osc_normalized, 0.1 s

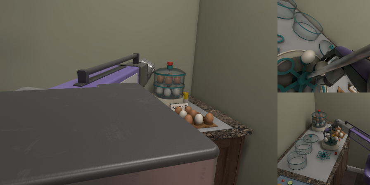R 637 -308 98, 1 0 -100, 100 8 1, 48, tips 15 13 122, 24 76 123, 6 76 123, -8 29 66, -17 32 57. Base. Camera -322 -40 440, 92 -29 -27, -29 -96 3

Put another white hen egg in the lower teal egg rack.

[0.000, 0.000, 0.000, 0.000, 0.000, 0.000, -0.17, 0.001, 0.009, 0.000, 0.000, 0.000, 0.000, 0.000, 0.000, 0.000, 0.000, 0.000, 0.000, 0.004, 0.001, 0.036, 0.000, 0.000, 0.000]
